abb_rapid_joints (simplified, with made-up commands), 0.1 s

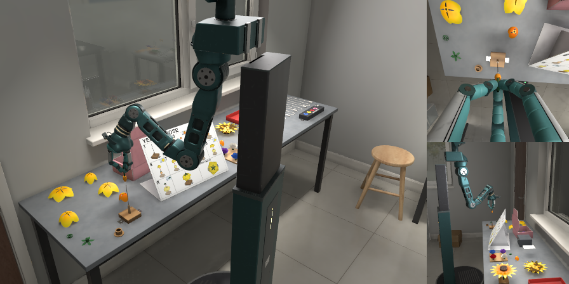R joints -12 8 125 24 -99 152, 414 117 243, 0 -1 -100, -63 -78 1, 1, tips 0 -9 152, 8 5 152, -8 4 152. Torso joints 770. Base. Camera -481 1026 996, 42 -78 -46, -88 -47 0
MoveAbsJ [-12.4,7.9,125.3,23.7,-99.3,152.2], v10, fine, tool0;
g_MoveTo 1.3;
Set_thumb [0.0,-9.0,151.9];
Set_index [7.9,4.5,152.1];
Set_middle [-7.7,4.4,152.0];
Set_torso [769.7];
Set_base [0.0,0.0,0.0];

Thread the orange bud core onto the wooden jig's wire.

MoveAbsJ [-12.0,6.5,123.8,24.1,-96.5,151.0], v60, fine, tool0;
g_MoveTo 0.0;
Set_thumb [0.0,-1.5,148.2];
Set_index [-2.3,-2.0,145.8];
Set_middle [2.5,-1.7,145.5];
